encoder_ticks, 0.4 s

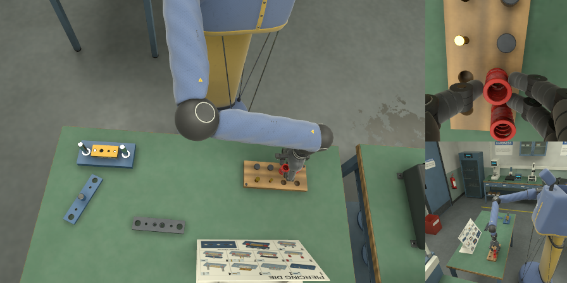R joints 81 5 -110 92 -70 -10 8, 648 148 75, 0 0 -100, -98 20 0, 30, tips 0 -27 177, 15 25 178, -15 24 178. Torso joints 935. Base. Camera 1015 -320 1323, -39 13 -91, 15 99 7
2966,2105,800,3091,1252,1934,2140,30,0,-27,177,15,25,178,-15,24,178,935,0,0,2048

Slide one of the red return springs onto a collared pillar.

2985,2132,812,3144,1241,1923,2162,10,0,-4,168,15,11,172,-15,7,172,935,0,0,2048
